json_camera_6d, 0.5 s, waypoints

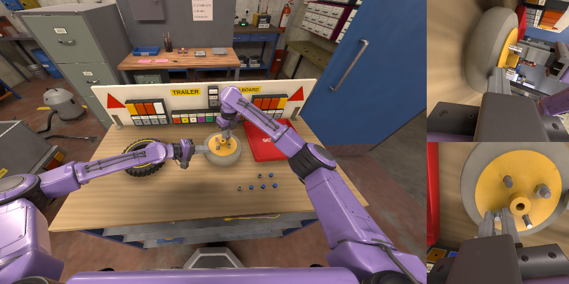R 63 -29 687, 0 67 75, -84 40 -36, 16. L -34 32 647, 85 -4 53, 33 -73 -59, 0. Base. Head -1 48. Camera 569, 0 -67 -74
{"right": {"position": [0.063, -0.029, 0.687], "rotation": [0.537, 0.628, -0.563, -0.844, 0.402, -0.356], "gripper": 0.016}, "left": {"position": [-0.034, 0.032, 0.647], "rotation": [-0.411, -0.680, 0.607, 0.333, -0.732, -0.594], "gripper": 0.000}, "base": [0.000, 0.000, 0.000], "head": [-0.014, 0.839]}

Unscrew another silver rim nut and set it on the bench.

{"right": {"position": [0.060, -0.028, 0.683], "rotation": [0.964, 0.198, -0.178, -0.266, 0.719, -0.641], "gripper": 0.000}, "left": {"position": [-0.034, 0.035, 0.652], "rotation": [-0.413, -0.679, 0.607, 0.343, -0.733, -0.587], "gripper": 0.000}, "base": [0.000, 0.000, 0.000], "head": [-0.014, 0.839]}
